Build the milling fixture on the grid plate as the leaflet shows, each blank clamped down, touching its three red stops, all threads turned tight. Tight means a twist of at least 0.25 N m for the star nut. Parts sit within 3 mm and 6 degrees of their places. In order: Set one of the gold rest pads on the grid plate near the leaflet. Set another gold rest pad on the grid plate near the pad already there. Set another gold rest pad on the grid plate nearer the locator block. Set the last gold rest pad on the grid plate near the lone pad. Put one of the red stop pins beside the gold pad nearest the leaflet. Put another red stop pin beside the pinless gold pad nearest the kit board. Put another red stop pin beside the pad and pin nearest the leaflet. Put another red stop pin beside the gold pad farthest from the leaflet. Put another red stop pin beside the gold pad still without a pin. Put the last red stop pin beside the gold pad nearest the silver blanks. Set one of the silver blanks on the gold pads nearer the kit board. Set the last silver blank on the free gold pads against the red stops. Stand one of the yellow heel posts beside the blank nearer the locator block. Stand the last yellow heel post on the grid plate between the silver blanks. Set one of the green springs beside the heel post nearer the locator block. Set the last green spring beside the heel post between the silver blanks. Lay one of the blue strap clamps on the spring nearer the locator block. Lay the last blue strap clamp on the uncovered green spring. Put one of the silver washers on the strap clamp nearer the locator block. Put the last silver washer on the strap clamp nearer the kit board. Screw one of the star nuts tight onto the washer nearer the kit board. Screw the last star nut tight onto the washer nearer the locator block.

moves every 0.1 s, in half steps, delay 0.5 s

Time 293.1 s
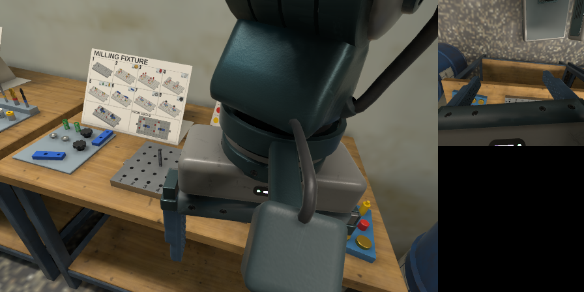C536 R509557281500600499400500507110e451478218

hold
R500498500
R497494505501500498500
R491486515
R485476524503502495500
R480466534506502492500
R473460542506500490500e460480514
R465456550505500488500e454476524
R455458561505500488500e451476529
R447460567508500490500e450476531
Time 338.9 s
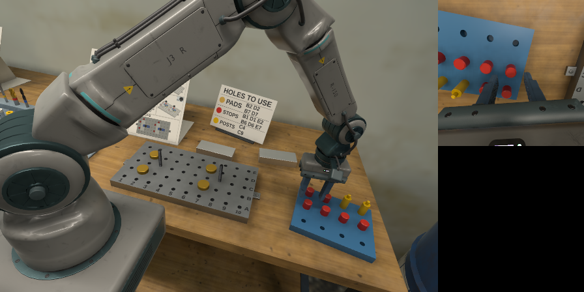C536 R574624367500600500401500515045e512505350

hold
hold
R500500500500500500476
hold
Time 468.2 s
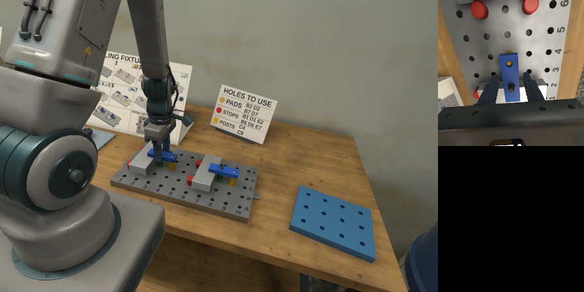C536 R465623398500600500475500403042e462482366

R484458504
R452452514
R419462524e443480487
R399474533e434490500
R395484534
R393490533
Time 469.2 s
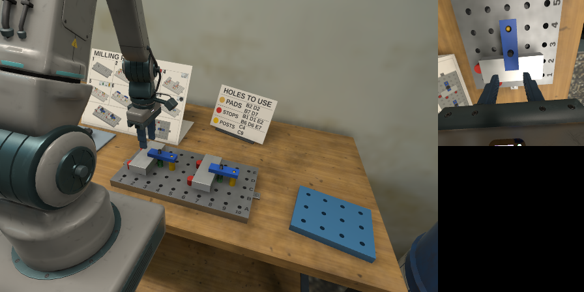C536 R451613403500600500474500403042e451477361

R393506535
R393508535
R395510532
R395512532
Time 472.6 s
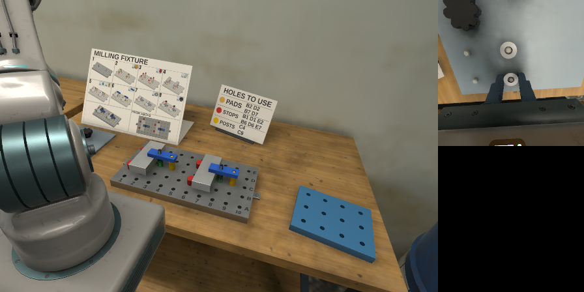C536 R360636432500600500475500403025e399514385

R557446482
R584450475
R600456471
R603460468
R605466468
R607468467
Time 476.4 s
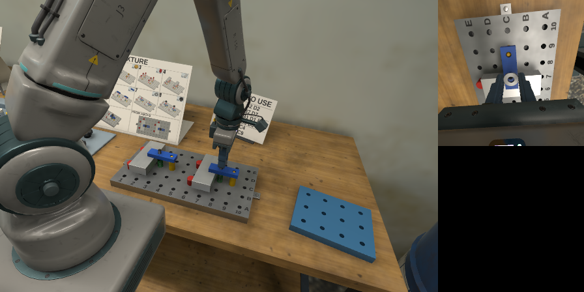C536 R511615385500600500475500403025e483481350

R500516500
hold
hold
hold
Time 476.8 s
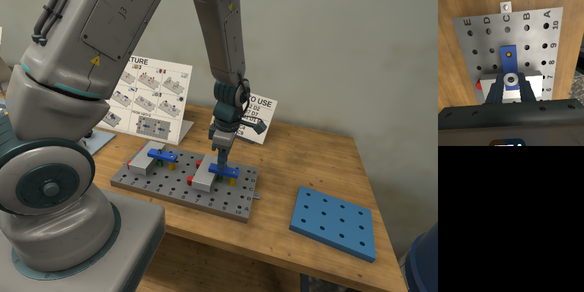C536 R511617386500600500475500403025e484482351

R500498500500500498517
hold
hold
hold
hold
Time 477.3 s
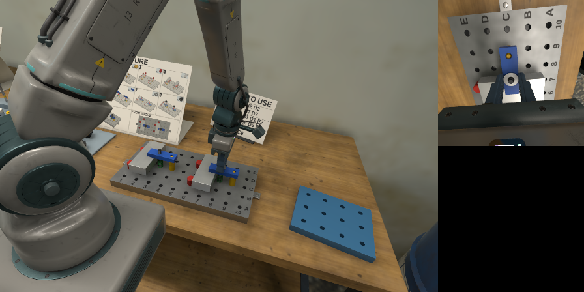C536 R511620386500600500475500403025e486484353

hold
R486482503
R471464509
R441460519
R414468526
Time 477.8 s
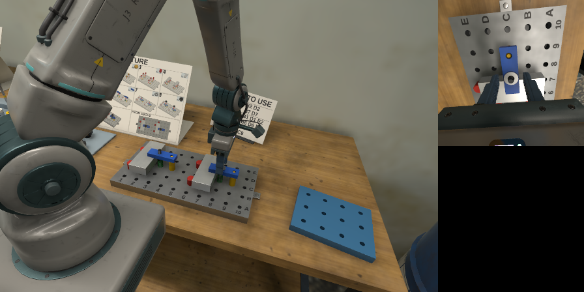C536 R511620386500600500475500403042e485483353

R397478532500500502500
R393482533
R395488532
R395492534
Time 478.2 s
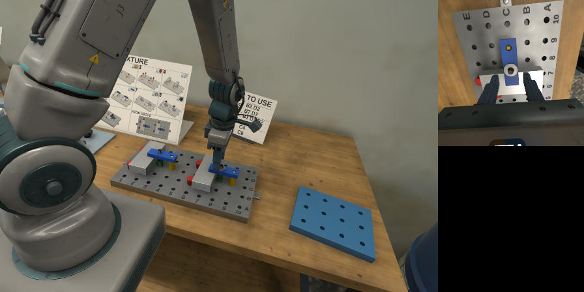C536 R507615387501600500474500403042e482481352

R393494535e441494519
R393496533
R393498533
R393500533
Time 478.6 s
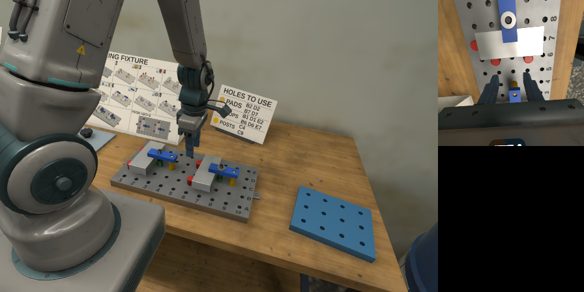C536 R486611393500600500474500403042e470476352

R393500533
R393502533
R393504533
R393506533
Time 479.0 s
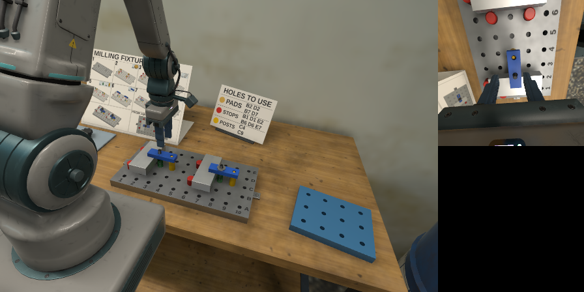C536 R464610400500600500474500403042e458475356

R395508532
R395508532
R395510532
R395512532
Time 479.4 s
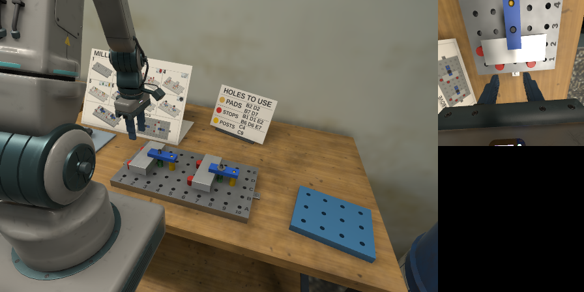C536 R442610407501600500474500403042e447476360

R395516532500498502500e439530528
R395518532
R397520532
R399524531
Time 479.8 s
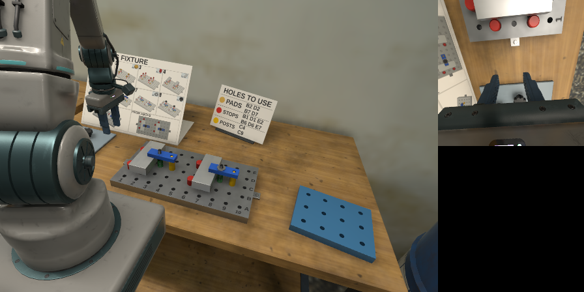C536 R420611414501600500474500403042e436480366

R399530531
R402534529
R419542524
R441548519
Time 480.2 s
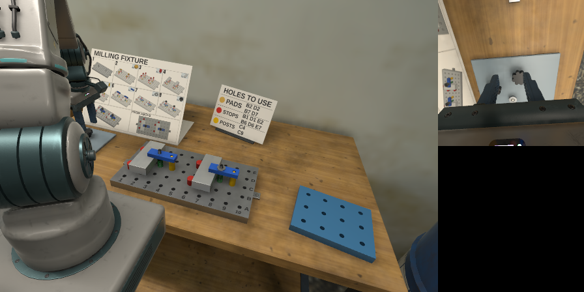C536 R398615421500600500475500403042e424486371

R467544510
R488532503
R500516500
hold
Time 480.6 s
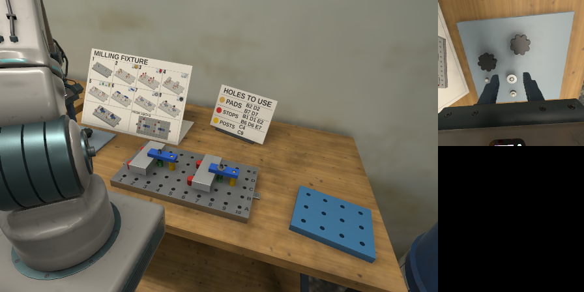C536 R378621427500600500475500403042e411495377

hold
hold
R502514500
R502528500
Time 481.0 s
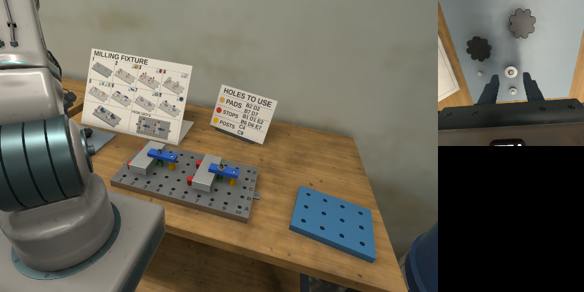C536 R372630429500600500475500403042e405504381

R502532500
R500524500
R500514498
hold
hold
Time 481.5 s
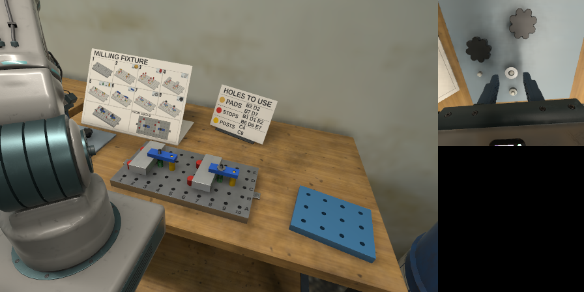C536 R372631429500600501475501403042e405505382

hold
R500500500500500500472
hold
hold
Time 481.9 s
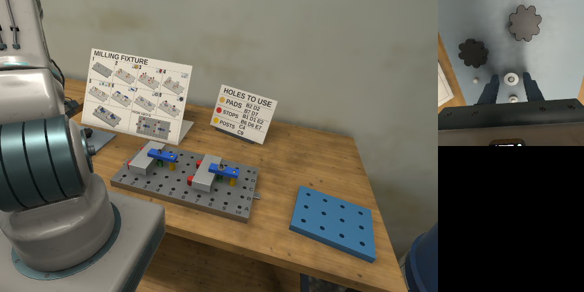C536 R372636429500600500475500403042e404508384

hold
hold
hold
R510478498
R521454493
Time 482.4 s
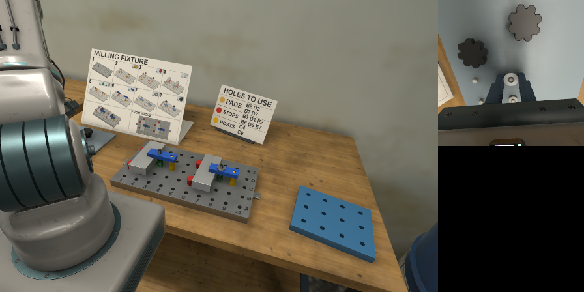C536 R372636429500600500475500403025e404508384

R549440484
R574442475
R592448471
R599452467
R601458467
R601462467
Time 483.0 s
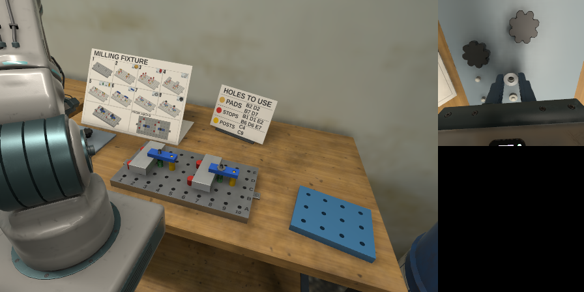C536 R374632428500600501475501403025e406504382

R601468467
R603470466
R605474466e550466463
R605474466
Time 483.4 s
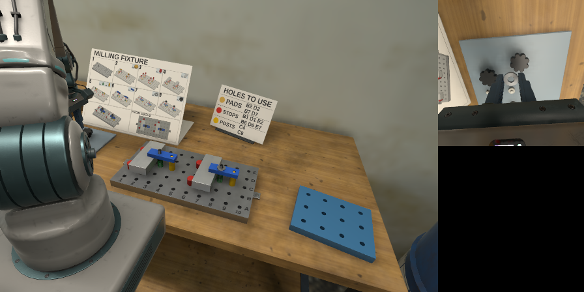C536 R391621422500600501475501403025e418491376

R605478466500502498500
R607482465
R607486465
R607490465
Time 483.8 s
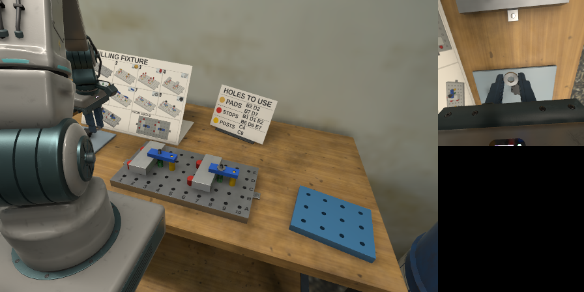C536 R412614415500600500475500403025e431482369

R607498465
R601506467
R578520474
R553530483
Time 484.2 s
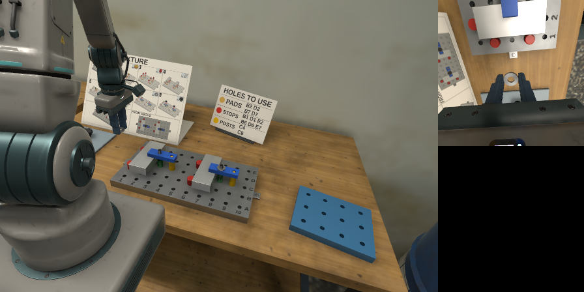C536 R434609408500600500474500403025e442476361

R527534491
R508530498
R500518500
hold
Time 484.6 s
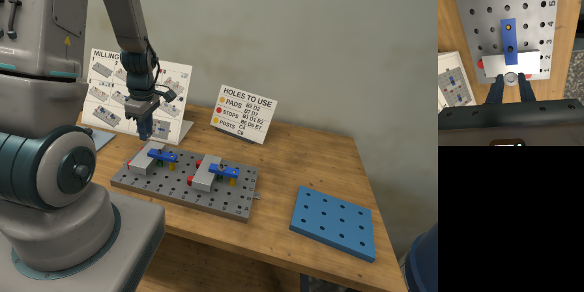C536 R455608401500600500474500403025e452474356

hold
hold
R502508500
R504516499
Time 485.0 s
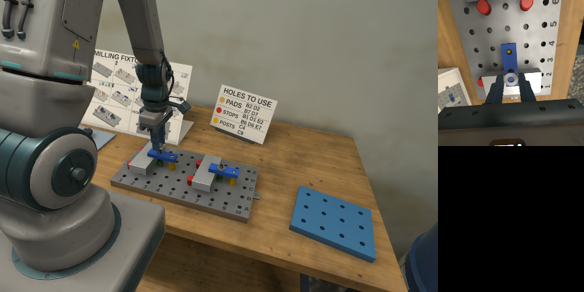C536 R462614399500600500474500403025e457477360

R504522499
R502522500
R500514498
hold
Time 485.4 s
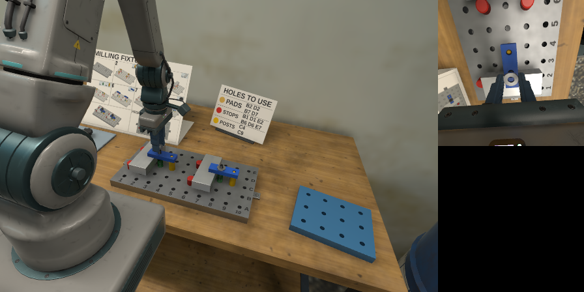C536 R462615399500600500474500403025e457477360

R500500500
hold
R500500500500500500531
hold
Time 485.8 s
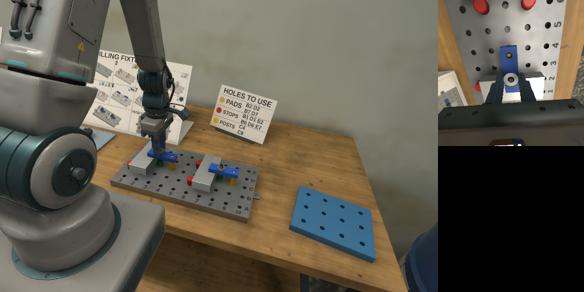C536 R463619398500600500474500403025e458480364

hold
hold
hold
hold
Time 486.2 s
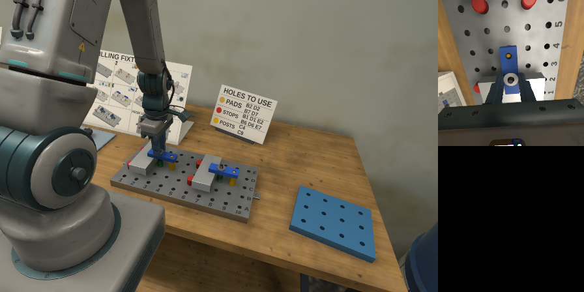C536 R463620398500600500474500403027e458480364

R492478502500498500500
R477458506500494500500
R446454514500486500500
R417464523500480500500
R398476529500474500500
R394484529500474500500
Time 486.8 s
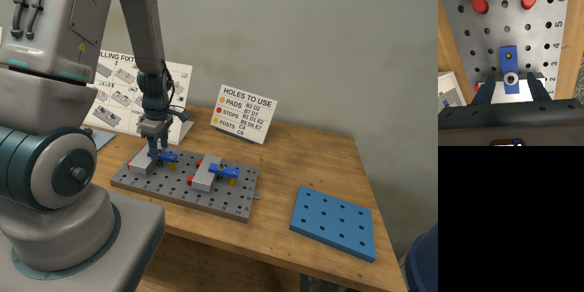C536 R463620398500600500474500403056e458480364

R393494527500474500500
R394500529500474500500
R392506529498472500500e451516527
R394510529500472502500
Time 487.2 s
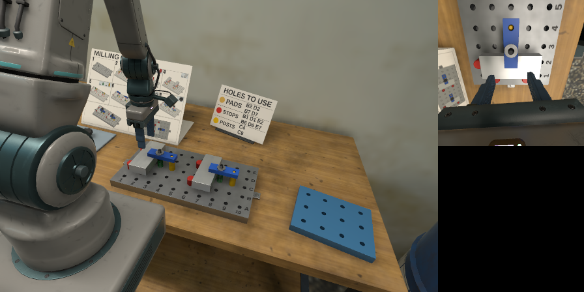C536 R450611402500600500485500401056e452476359

R393516527500474502500
R395520526500474500500
R398528528500474500500
R403536526500476502500
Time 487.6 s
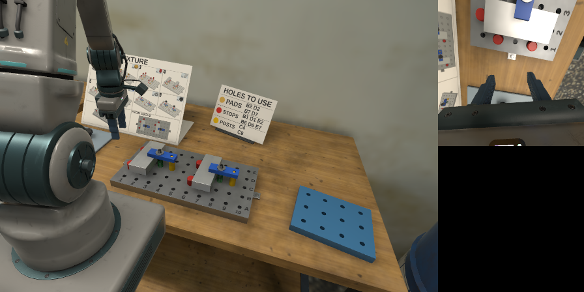C536 R428610408501600500504500400056e443477361

R421544522500480502500
R442548514500486500500
R467542508500492500500
R488532503
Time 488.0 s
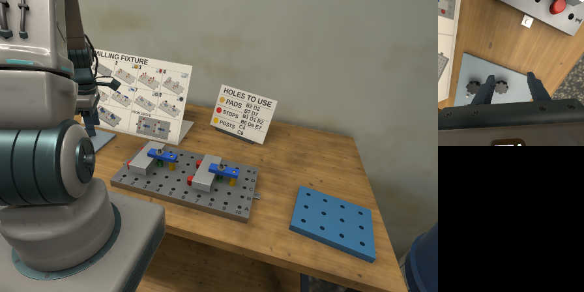C536 R406614413501600500524500403056e432482368

R500518502
hold
hold
hold
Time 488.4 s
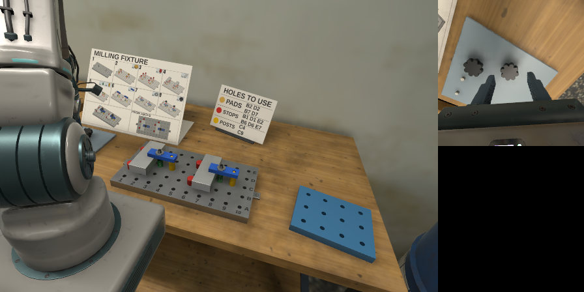C536 R391623417501600499536499407056e423491377

hold
hold
R500518498502498500500
R500538498
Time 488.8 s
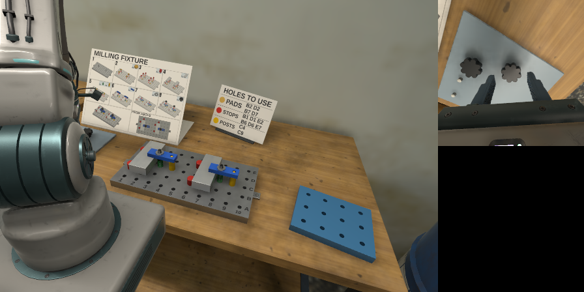C536 R390626418500600500537499407056e421494380

R500544498500498500500
R500536500
R502520500
hold
hold
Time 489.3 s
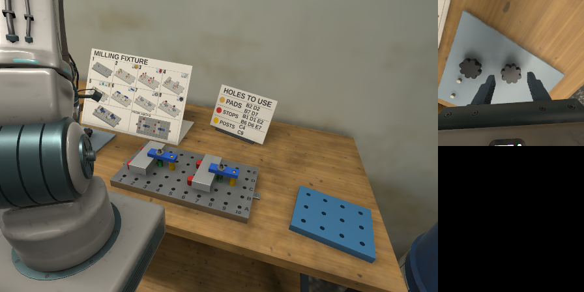C536 R391629417500600500537500407056e420495380

R500500500
R500500500500500500470
hold
hold
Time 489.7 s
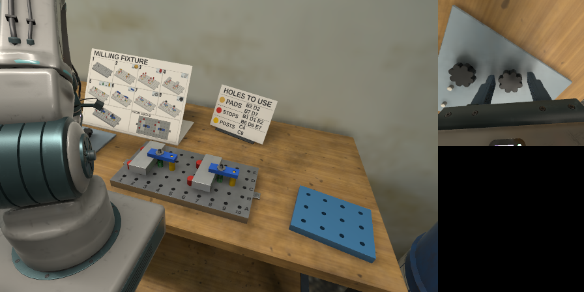C536 R391635418500600500538500407056e418499384

hold
hold
hold
R510476498500496500500
R523452494500490500500
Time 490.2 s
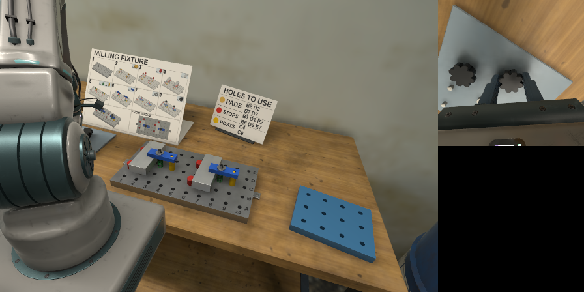C536 R391635418500600500538500407040e418499384

R552434485500482500500
R577432479500472500500
R593436477500466500500e577442454
R601444475500464500500
R602452472500464500500
R606456471500462498500
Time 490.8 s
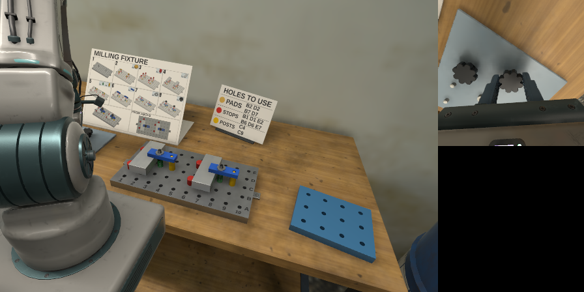C536 R392630417500600500541500409040e421496381

R608460471500460498500
R608464471500460498500
R610470471500460500500
R610476471498460500500
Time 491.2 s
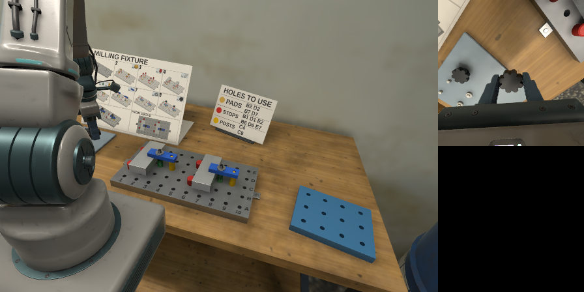C536 R410617412500600501560501420040e436484372

R612484470498460500500
R608496471500460498500
R587514478500468498500
R558530486500478498500
